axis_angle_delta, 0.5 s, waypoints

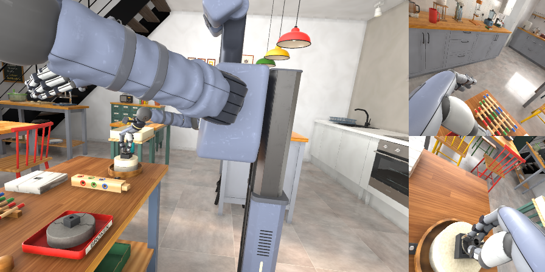R 552 -323 128, 1 0 -100, 93 -36 1, 12, tips 14 34 124, 24 59 125, 5 62 126, -10 43 56, -22 42 51. L 471 193 431, 75 -30 -59, -37 -93 0, 96, tips 15 12 123, 21 -106 124, 4 -106 125, -13 -107 122, -28 -104 102. Base. Camera 54 682 436, 9 -98 -19, -99 -10 8

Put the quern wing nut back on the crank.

right position: -0.1 0.0 0.9; rotation: 0.04 0.71 0.71 0.3; gripper: 2.3; thumb: -0.1 -0.7 0.0; index: 0.0 0.8 0.0; middle: 0.0 0.7 0.0; ring: 0.0 0.0 0.1; little: 0.1 -0.1 0.0
left position: 0.0 0.0 0.0
base: 0.0 0.0 0.0
